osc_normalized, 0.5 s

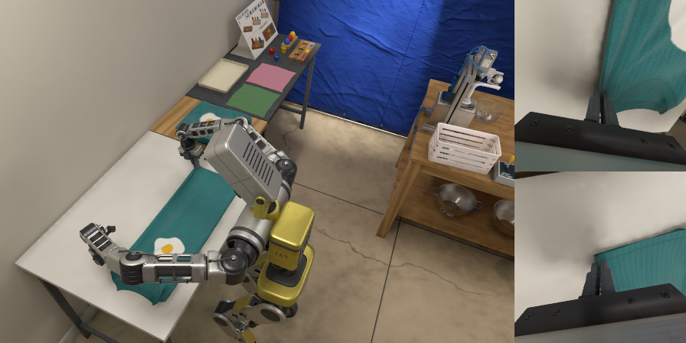R 524 -333 30, -24 0 -97, -97 1 24, 4. L 528 280 30, -24 0 -97, -97 1 24, 4. Base. Camera -224 756 1385, 25 -64 -73, -91 -41 4

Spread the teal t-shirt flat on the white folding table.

[0.061, 0.004, -0.027, 0.000, 0.000, 0.000, 0.90, 0.064, -0.001, -0.027, 0.000, 0.000, 0.000, 1.00, 0.000, 0.000, 0.000]
